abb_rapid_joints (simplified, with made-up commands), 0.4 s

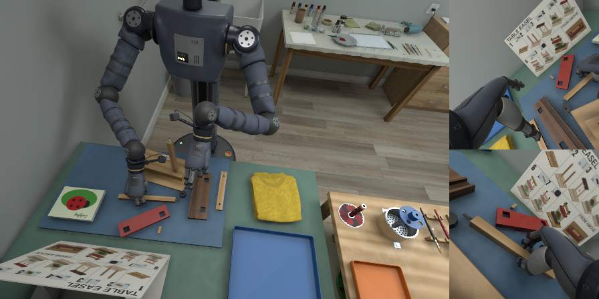R joints 45 20 -66 77 23 -57 46, 609 -63 28, 0 -1 -100, 98 22 0, 14, tips 16 34 123, 24 63 125, 6 63 125, -10 40 64, -21 39 57. L joints 44 30 -39 112 27 -98 44, 557 152 242, 0 0 -100, -100 0 0, 96, tips 15 12 123, 23 -106 124, 6 -106 125, -10 -40 66, -21 -39 59. Torso joints 722. Base. Camera 942 306 922, -60 -8 -80, -22 97 6
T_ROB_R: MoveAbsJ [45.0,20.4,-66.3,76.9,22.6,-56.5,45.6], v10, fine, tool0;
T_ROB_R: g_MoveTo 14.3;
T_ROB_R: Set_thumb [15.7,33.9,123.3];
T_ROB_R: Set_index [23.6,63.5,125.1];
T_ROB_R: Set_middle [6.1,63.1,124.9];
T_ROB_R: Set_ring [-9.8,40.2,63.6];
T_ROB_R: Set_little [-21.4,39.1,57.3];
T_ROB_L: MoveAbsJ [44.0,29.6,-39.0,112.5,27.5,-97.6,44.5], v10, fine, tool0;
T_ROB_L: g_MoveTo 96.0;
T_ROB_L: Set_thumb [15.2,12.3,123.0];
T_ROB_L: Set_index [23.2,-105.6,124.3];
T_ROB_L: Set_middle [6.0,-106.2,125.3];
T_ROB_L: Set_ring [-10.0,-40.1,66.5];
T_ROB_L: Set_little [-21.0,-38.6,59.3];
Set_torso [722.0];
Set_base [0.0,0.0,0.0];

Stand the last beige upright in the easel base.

T_ROB_R: MoveAbsJ [45.8,22.5,-64.5,81.1,25.4,-58.4,45.0], v80, fine, tool0;
T_ROB_R: g_MoveTo 0.0;
T_ROB_R: Set_thumb [19.7,65.9,107.3];
T_ROB_R: Set_index [20.6,43.5,117.1];
T_ROB_R: Set_middle [5.1,44.1,115.9];
T_ROB_R: Set_ring [-9.7,40.1,59.2];
T_ROB_R: Set_little [-20.9,39.4,54.3];
T_ROB_L: MoveAbsJ [44.0,29.5,-39.0,112.5,27.5,-97.7,44.5], v10, fine, tool0;
T_ROB_L: Set_thumb [15.1,12.0,123.1];
T_ROB_L: Set_index [22.6,-105.7,124.2];
T_ROB_L: Set_middle [5.5,-106.2,125.3];
T_ROB_L: Set_ring [-10.1,-40.5,66.1];
T_ROB_L: Set_little [-20.7,-38.6,59.3];
Set_base [0.1,0.0,0.0];
